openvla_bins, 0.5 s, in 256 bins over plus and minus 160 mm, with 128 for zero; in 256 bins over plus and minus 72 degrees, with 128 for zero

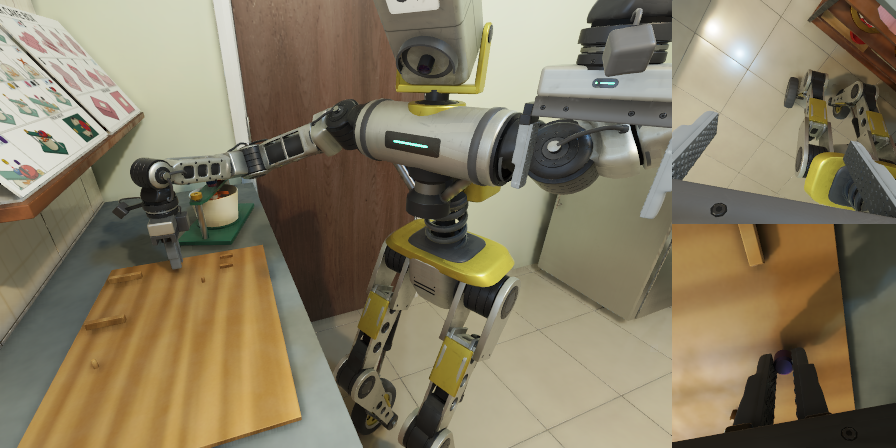R -368 85 772, 3 90 44, -29 -41 86, 16. L 261 -38 359, 3 90 44, -67 -31 67, 110. Base. Camera 441, -3 -90 -44

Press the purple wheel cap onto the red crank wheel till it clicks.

160 56 156 128 127 128 0 128 128 128 128 128 128 255 128 128 128
